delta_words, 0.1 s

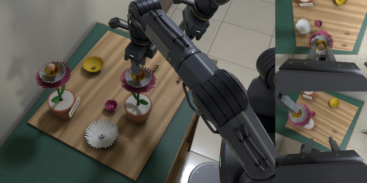R 132 795 791, -42 91 -1, -2 0 100, 54. L 3 800 689, -7 100 4, 48 0 88, 34. Base. Camera 1087, 0 80 59, 100 0 0

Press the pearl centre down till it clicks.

R right 0 L right 3 up 20 near 3 B500500500
